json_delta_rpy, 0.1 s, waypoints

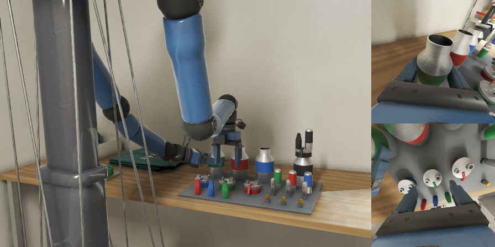R 517 -141 953, 0 0 -100, -10 -100 0, 80. L 652 -29 916, 68 -69 -26, -71 -70 0, 71. Base. Camera -775 -730 1338, 85 51 -16, 51 -86 -3

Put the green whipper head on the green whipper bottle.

{"right": {"position": {"x": 0.0, "y": 0.0, "z": -55.0}}, "left": {"position": {"x": 0.3, "y": -0.2, "z": 0.9}, "rotation": {"roll": 0.1, "pitch": 0.2, "yaw": -0.6}, "grip": 0.64}, "base": {"forward": -0.4, "left": -0.4, "turn_left": 0.0}}
